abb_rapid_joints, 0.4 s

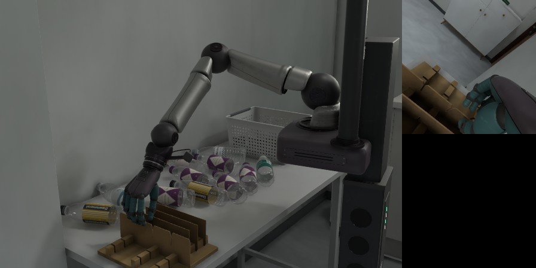R joints -6 75 57 90 -74 20 3, 408 454 855, 0 2 -100, 7 100 2, 20, tips 15 30 124, 21 65 125, 4 64 125, -13 65 121, -28 67 109. Torso joints 736. Base. Camera -303 1418 1453, 46 -84 -29, -88 -48 -2
MoveAbsJ [-6.0,74.8,57.3,90.4,-74.4,19.9,2.7], vmax, fine, tool0;
g_MoveTo 19.8;
Set_thumb [14.8,29.6,124.4];
Set_index [21.1,64.5,125.2];
Set_middle [4.4,64.3,124.9];
Set_ring [-12.8,64.6,121.4];
Set_little [-27.7,66.9,108.7];
Set_torso [736.4];
Set_base [0.0,0.0,0.0];

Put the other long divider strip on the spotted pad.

MoveAbsJ [-7.4,76.4,54.8,89.2,-75.7,17.7,3.6], vmax, fine, tool0;
g_MoveTo 19.9;
Set_thumb [14.8,28.8,123.6];
Set_little [-27.6,67.0,108.7];
